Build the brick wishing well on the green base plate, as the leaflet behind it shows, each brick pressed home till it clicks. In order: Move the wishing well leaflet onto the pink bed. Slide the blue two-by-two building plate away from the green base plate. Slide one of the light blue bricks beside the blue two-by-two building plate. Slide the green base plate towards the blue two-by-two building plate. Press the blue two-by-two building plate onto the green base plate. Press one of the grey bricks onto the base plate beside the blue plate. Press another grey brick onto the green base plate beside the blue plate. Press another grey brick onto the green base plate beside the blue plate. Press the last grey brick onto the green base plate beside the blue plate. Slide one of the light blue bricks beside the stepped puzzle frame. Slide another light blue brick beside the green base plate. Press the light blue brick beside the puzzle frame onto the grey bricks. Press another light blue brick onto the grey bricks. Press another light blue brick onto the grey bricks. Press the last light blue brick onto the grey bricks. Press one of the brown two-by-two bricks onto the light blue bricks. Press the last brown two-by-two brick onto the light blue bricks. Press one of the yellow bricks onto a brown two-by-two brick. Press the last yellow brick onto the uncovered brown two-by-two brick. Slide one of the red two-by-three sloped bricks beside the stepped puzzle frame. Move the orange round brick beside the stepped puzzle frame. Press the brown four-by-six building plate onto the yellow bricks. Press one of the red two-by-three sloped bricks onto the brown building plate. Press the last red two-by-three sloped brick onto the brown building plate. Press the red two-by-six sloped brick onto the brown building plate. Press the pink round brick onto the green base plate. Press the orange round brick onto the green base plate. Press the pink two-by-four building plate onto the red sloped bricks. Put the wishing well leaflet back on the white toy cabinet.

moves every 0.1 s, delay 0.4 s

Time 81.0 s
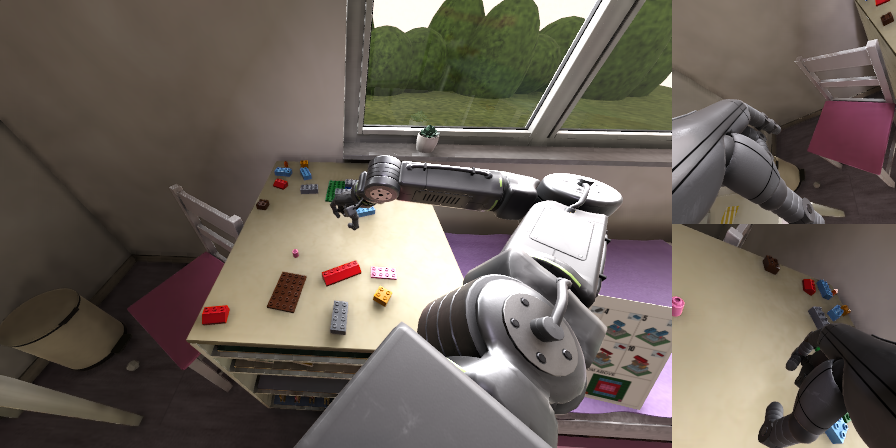C544 R506603360500600500438500579023t513515591i514563592m505537562r492534555l482533550e591558320 L376545269500600500535500406060t513511603i513411604m505464563r492466556l482467550e390526175 E456543

B501501471
hold
hold
hold
hold
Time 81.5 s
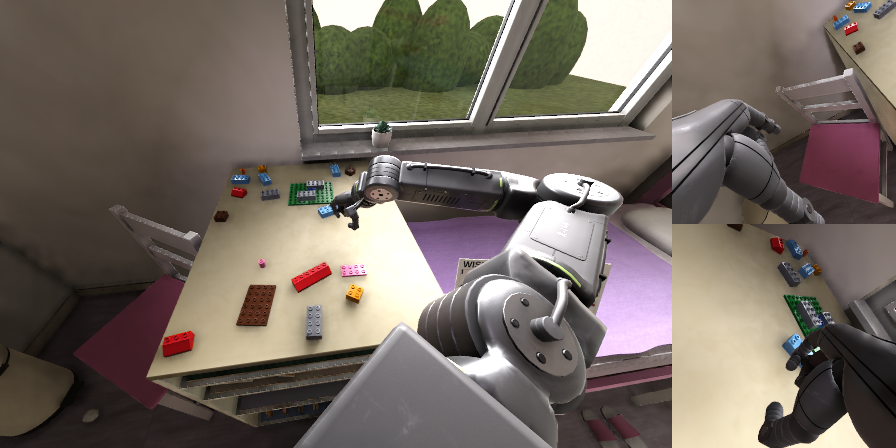C544 R506603360500600500438500579023t513515591i514563592m505537562r492534555l482533550e592558318 L376545269500600500535500406060t513511603i513411604m505464563r492466556l482467550e390525176 E456543

hold
R498496490500493500500t500499499i499501499
R495492481500485500500t500493500i499507500
R493490473500476500500t499493501i499507501
R492492470500469500500
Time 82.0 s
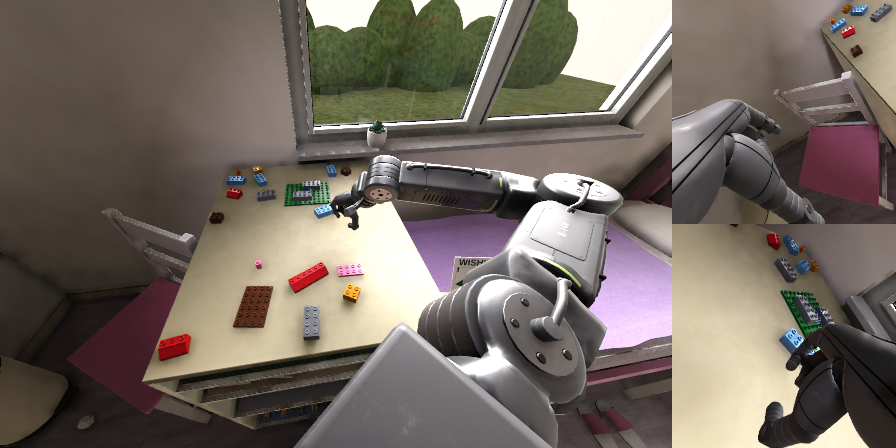C544 R506603360500600500438500579023t513515591i514563592m505537562r492534555l482533550e592558319 L376545269500600500535500406060t513511603i513411604m505464563r492466556l482467550e390525176 E456543

R492494471500466500500t500498501
R492496472500464501500
R493497474500464501500
R493498476500463501500
R493498477499463500500
